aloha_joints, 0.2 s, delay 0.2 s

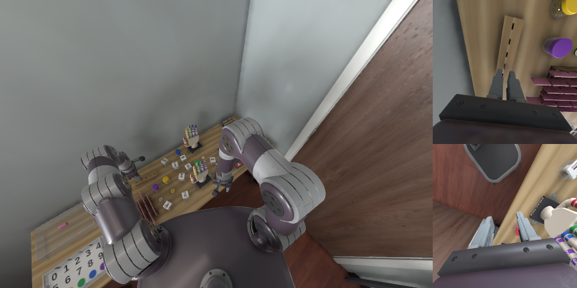R joints -22 14 63 97 2 6 45, 304 -89 162, 0 0 -100, 42 91 0, 49. L joints 29 74 13 60 -1 32 83, 486 431 74, 0 1 -100, -92 -38 0, 14. Torso joints 852. Base. Camera 17 -10 940, 60 -9 -79, -15 -99 0
[0.514, 1.299, 0.232, 1.045, -0.010, 0.561, 1.455, 0.15, -0.385, 0.238, 1.100, 1.699, 0.034, 0.104, 0.784, 0.53, 0.852, 0.000, 0.000, 0.000]

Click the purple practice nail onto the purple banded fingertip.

[0.513, 1.335, 0.225, 1.014, -0.010, 0.564, 1.447, 0.15, -0.385, 0.239, 1.100, 1.699, 0.033, 0.105, 0.784, 0.53, 0.851, 0.000, 0.000, 0.000]
